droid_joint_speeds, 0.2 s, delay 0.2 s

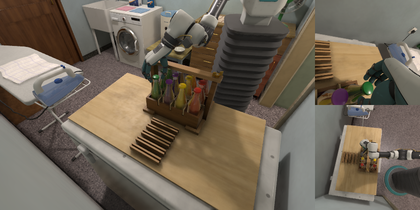R joints 39 21 75 -12 -92 48, 558 -478 1051, 0 1 -100, 48 -87 -1, 37, tips 15 20 124, 21 72 126, 4 73 126, -13 73 122, -28 75 109. Torso joints 448. Base. Camera 1090 -345 1425, -69 -17 -70, -22 98 -3

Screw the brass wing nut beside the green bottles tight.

[0.20, 0.05, 0.10, 0.02, -0.27, -0.14, 0.61, 0.000, 0.000, 0.000, 0.000, 0.000, 0.000, 0.000, 0.000, 0.000, 0.000, 0.000, 0.000, 0.000, 0.000, 0.000, 0.000, 0.000, 0.000, 0.00]
